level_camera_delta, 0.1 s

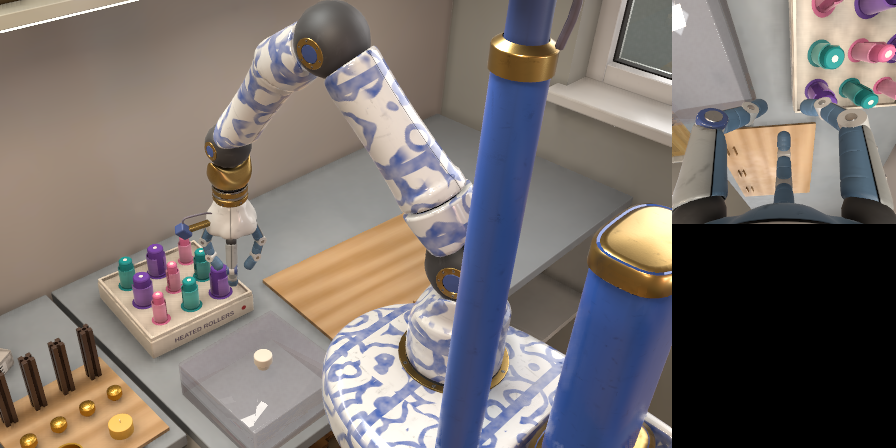R -164 827 1067, -2 100 2, -10 -2 100, 44, tips 0 -30 147, 26 15 146, -26 15 147. Base. Camera 1750, 1 56 83, 100 -2 0

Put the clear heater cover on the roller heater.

R522499444499500499501t500500499i499500500m499500499 B500500500
